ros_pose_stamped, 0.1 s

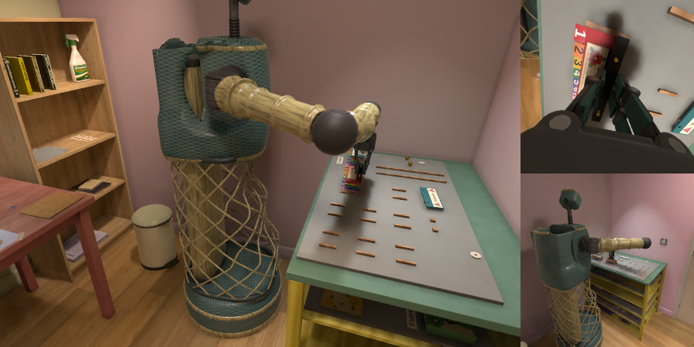R 599 -86 90, 0 0 -100, 99 -10 0, 18. Base. Camera 470 -1342 632, -20 88 -43, 97 23 0
pose: {position: {x: 0.5993, y: -0.0861, z: 0.0899}, orientation: {x: 0.742, y: 0.671, z: 0.002, w: 0.001}}
gripper: {position: 0.0175}
base: {forward: 0.0000, left: 0.0000, turn_left: 0.000}

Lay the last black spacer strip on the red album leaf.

pose: {position: {x: 0.5995, y: -0.0864, z: 0.0867}, orientation: {x: 0.742, y: 0.671, z: 0.003, w: 0.001}}
gripper: {position: 0.0086}
